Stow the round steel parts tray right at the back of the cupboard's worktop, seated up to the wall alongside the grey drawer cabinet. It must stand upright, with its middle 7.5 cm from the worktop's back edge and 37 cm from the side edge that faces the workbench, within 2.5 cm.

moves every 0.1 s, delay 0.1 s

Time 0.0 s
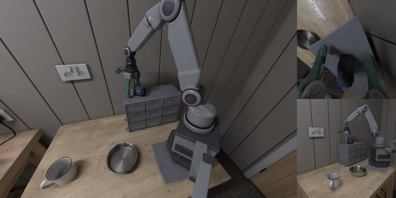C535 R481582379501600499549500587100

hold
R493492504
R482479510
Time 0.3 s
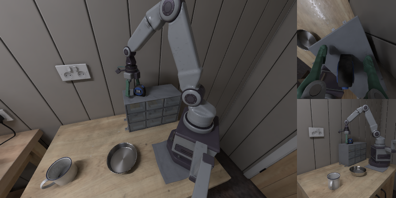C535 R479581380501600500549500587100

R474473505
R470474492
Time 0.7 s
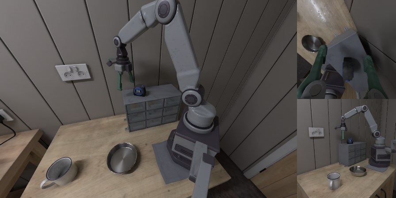C535 R468571377501600500549499587100

R484502454502498499500
R489510450502498499482
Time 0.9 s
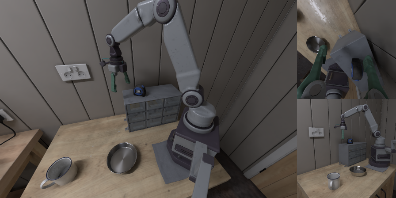C535 R464571367502600502547497588091

R492515448502499499500
R494517449502499499490
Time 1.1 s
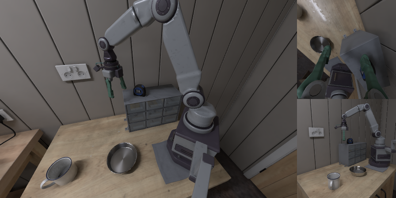C535 R462574356503600504546495588082

R496520449502498499500
R497523450502498499490
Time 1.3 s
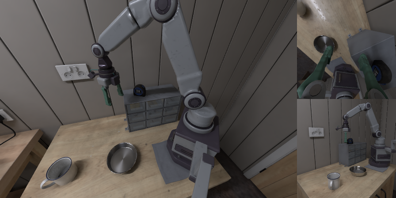C535 R461578345504600507545492589072

R498525451502498499500
R499526452502498499490
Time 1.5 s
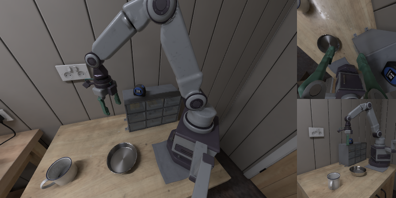C535 R461584334505599509544490589062

R499527452502498499500
R500529453502499499491
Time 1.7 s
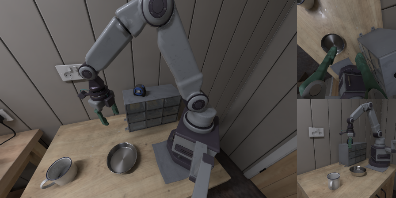C535 R461589324505599511542488590052

R501531455502499499500
R501533456502498499500
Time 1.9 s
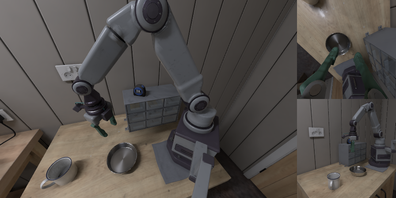C535 R461596314506599514542485590044

R501535458502498499500
R502538461502498499500
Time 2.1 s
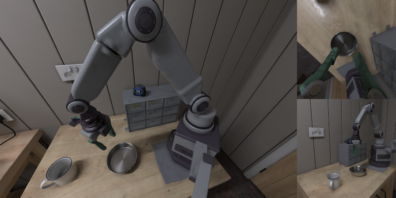C535 R461604304507598516540483590044

R503542466502498499500
R504546472502498499497
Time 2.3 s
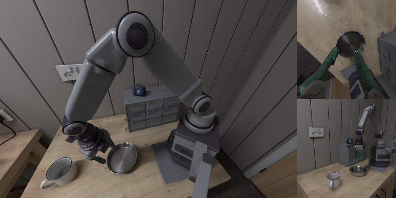C535 R462613297508598518538480590044

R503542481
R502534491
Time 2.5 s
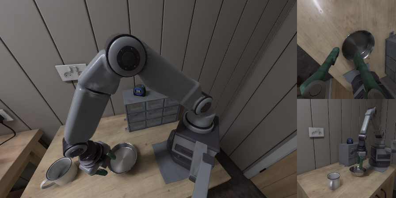C535 R463623292508598520537479590041

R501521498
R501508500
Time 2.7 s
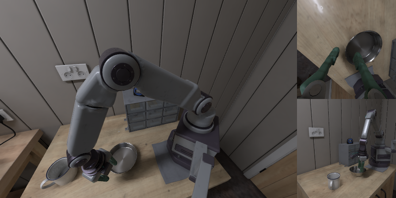C535 R463628292508598519537479590041

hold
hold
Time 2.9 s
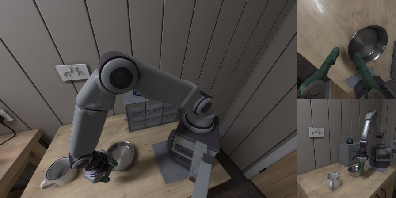C535 R463628292508598519537479590041

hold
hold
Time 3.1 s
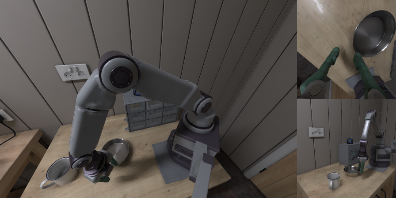C535 R463628292508598519537479590041

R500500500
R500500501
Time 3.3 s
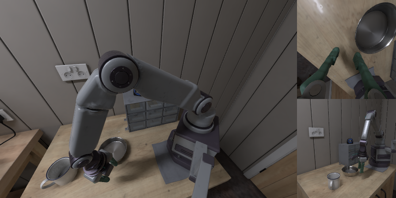C535 R463628292508598519537479590041

R498500503
R497500505
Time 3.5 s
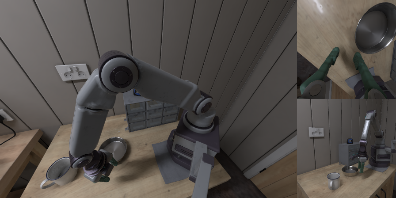C535 R463628292508598519537479590041

R497500505
R497500504
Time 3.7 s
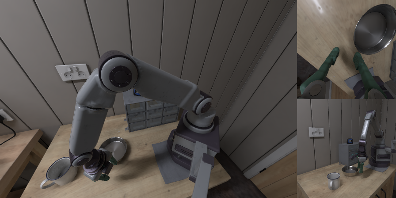C535 R462628293508598519537479590041

hold
hold
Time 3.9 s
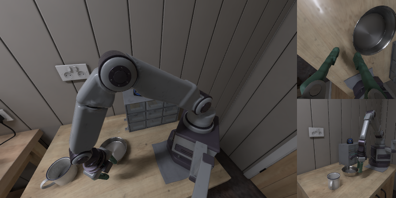C535 R462628294508598519538479590041

R494499504500497500500
R487499509500494500500
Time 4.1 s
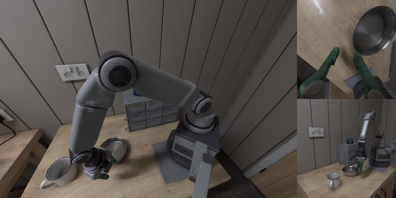C535 R461628295508598519536479591041

R481501515500491500500
R478505518501490500500
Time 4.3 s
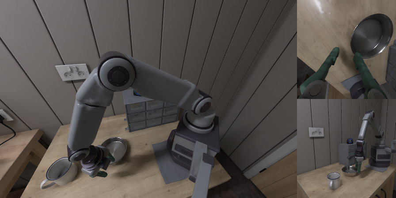C535 R457628298507598519530480593041

R483515516501491500500
R490524512500494501500
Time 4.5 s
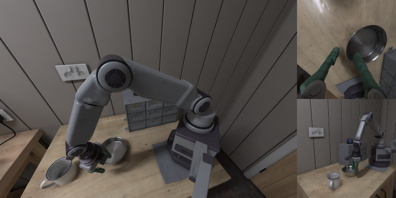C535 R453631301506598520523479595041

R496523508
R499517504
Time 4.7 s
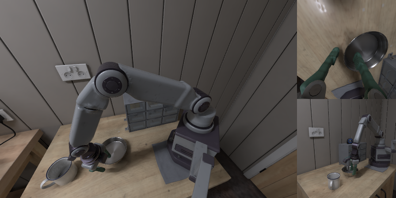C535 R452636303505598520521479595041

R500511502500500500500
R500506501500500500460
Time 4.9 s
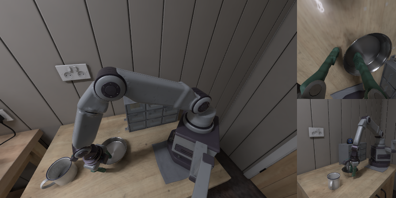C535 R452639304505598520521479595041

R500504501
hold
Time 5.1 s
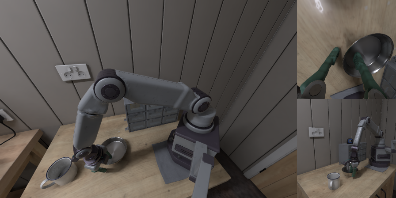C535 R452640304505598520521479595027

R500501500
hold
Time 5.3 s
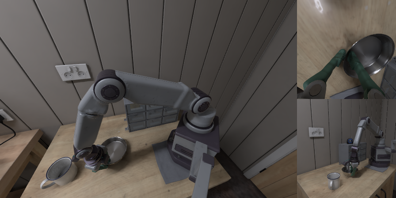C535 R452640304505598520522479595004

hold
hold
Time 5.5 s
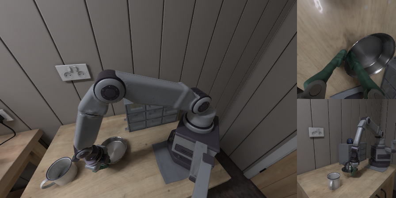C535 R452640304505598520522479595004

hold
R496499509
R491499519
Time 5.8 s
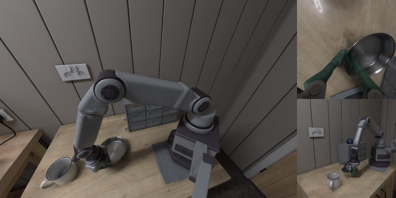C535 R451640305504598520522479595004

R488500529
R486500536
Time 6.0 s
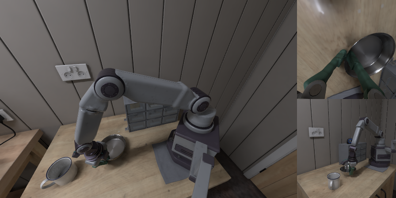C535 R449640311504598520521480595004

R484500541
R484500543
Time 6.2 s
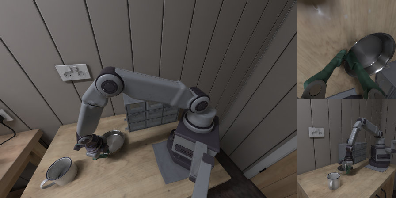C535 R445640320504598520521480596003

R484500544
R485500544
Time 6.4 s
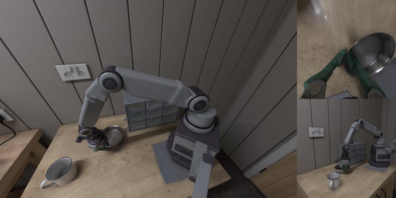C535 R442640329504598520521480596003

R486500544501500500500
R487500543
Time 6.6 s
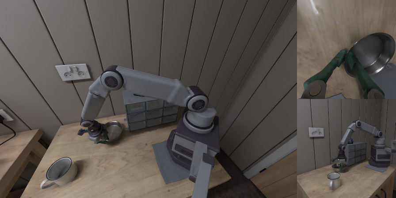C535 R439640339505598520521479596003

R488499540
R490500534
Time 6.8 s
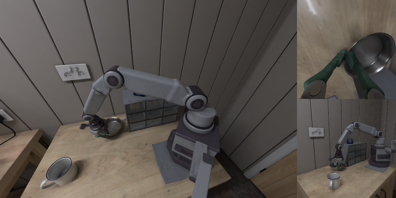C535 R436640348505598520521479595003

R493500526
R495500518
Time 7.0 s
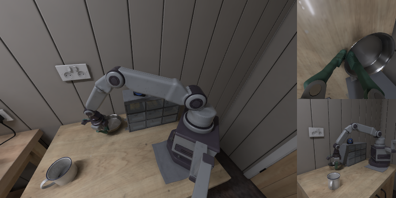C535 R434640354505598520521479595003

R497500510
hold
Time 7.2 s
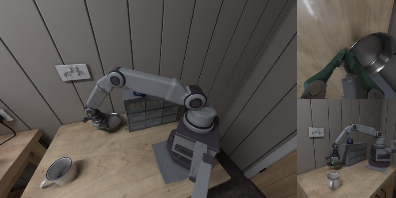C535 R434640356505598520521479595003

R500500500
hold
hold
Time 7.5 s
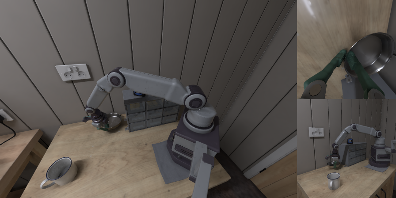C535 R434640356504598521521479595003

R499499504
R498499507
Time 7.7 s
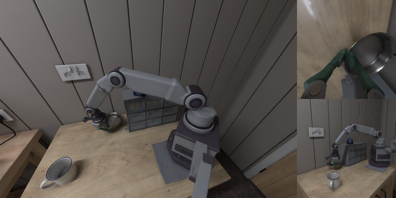C535 R434640357504598521521479595003

R498500508
R498500505
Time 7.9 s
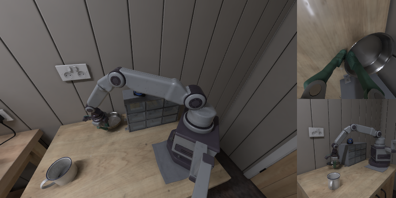C535 R433640358504598520521479595003

R499500503
hold
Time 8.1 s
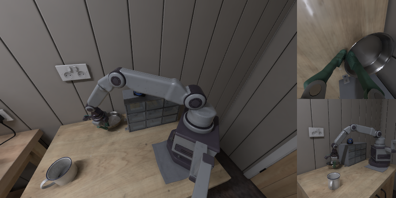C535 R433640359504598520522479595003

hold
R500500500500500500524
hold
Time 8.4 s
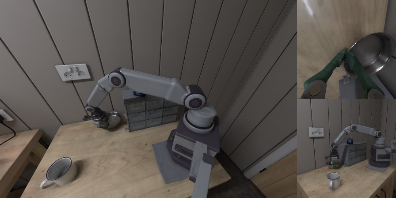C535 R433640359504598520522479595003

hold
hold
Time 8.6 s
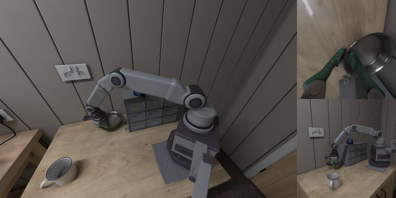C535 R433640359504598521522479595030

hold
hold
R500495499
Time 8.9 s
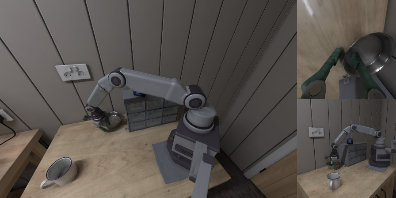C535 R433640359504598520522479595030

R500487497
R500476493500500500518
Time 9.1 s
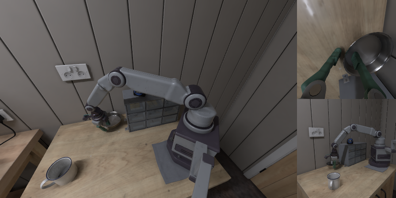C535 R433637359504598520522479595030

R501465488
R504460484500500500540
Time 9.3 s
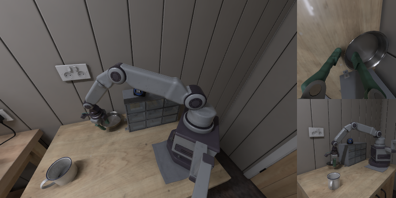C535 R433630356504598521522479595030

R507461480500500500540
R508467479500500499540
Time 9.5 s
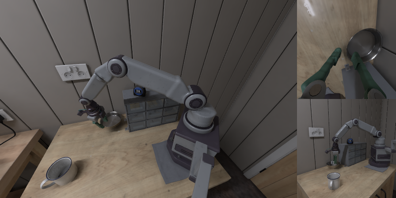C535 R434621352504598521522479595037

R509475481500500499540
R507485486499500500540
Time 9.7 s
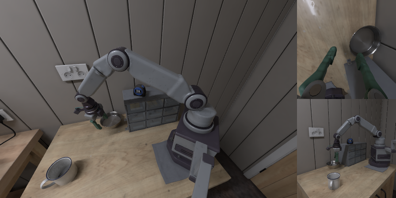C535 R436615348504598521521479595075

R503493494499500500525
hold
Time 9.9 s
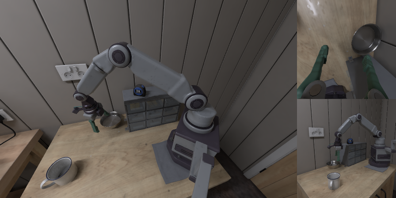C535 R437614346504598520521479596100

hold
hold
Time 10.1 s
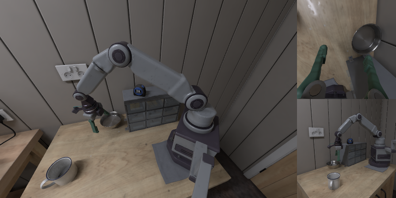C535 R437614346504598520521480596100

hold
hold
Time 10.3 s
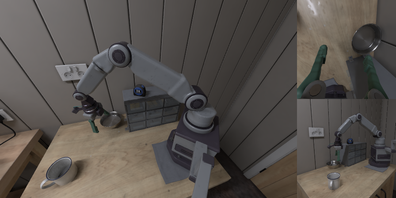C535 R437614346504598520521480596100

hold
hold
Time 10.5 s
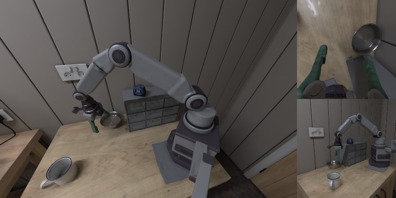C535 R437614346504598520521480596100

hold
hold
